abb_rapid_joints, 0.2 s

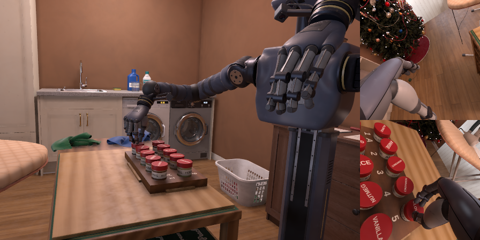R joints -26 69 25 113 79 -58 -12, 431 -430 93, 1 0 -100, 92 39 1, 16, tips 15 31 124, 23 61 125, 6 62 125, -10 40 66, -22 39 60. L joints 87 53 -62 112 66 -93 53, 541 228 303, 0 0 -100, -100 0 0, 96, tips 15 12 123, 21 -106 124, 4 -106 125, -13 -107 122, -28 -104 102. Torso joints 632. Base. Camera 956 429 334, -64 -75 -16, -76 65 4
T_ROB_R: MoveAbsJ [-26.4,68.7,25.4,112.8,78.6,-58.3,-12.2], vmax, fine, tool0;
T_ROB_R: g_MoveTo 15.6;
T_ROB_R: Set_thumb [14.5,31.0,124.0];
T_ROB_R: Set_index [23.1,61.4,125.3];
T_ROB_R: Set_middle [6.1,61.7,125.4];
T_ROB_R: Set_ring [-9.6,40.4,66.3];
T_ROB_R: Set_little [-21.6,38.9,59.8];
T_ROB_L: MoveAbsJ [86.7,52.7,-62.5,112.1,66.2,-93.0,53.0], vmax, fine, tool0;
T_ROB_L: g_MoveTo 96.0;
T_ROB_L: Set_thumb [15.1,12.0,123.1];
T_ROB_L: Set_index [21.1,-105.7,124.2];
T_ROB_L: Set_middle [4.0,-106.2,125.3];
T_ROB_L: Set_ring [-12.5,-106.9,121.6];
T_ROB_L: Set_little [-28.1,-104.4,102.2];
Set_torso [632.3];
Set_base [0.0,0.0,0.0];

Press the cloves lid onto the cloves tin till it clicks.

T_ROB_R: MoveAbsJ [-26.7,68.4,25.7,112.9,78.8,-58.9,-12.3], vmax, fine, tool0;
T_ROB_R: g_MoveTo 16.0;
T_ROB_R: Set_thumb [14.9,31.4,124.3];
T_ROB_R: Set_index [23.5,61.8,125.5];
T_ROB_R: Set_middle [6.1,62.9,125.2];
T_ROB_R: Set_ring [-9.7,40.1,66.3];
T_ROB_R: Set_little [-21.3,39.3,59.8];
T_ROB_L: MoveAbsJ [86.8,52.2,-62.6,111.7,66.2,-93.2,53.0], vmax, fine, tool0;
Set_torso [631.1];
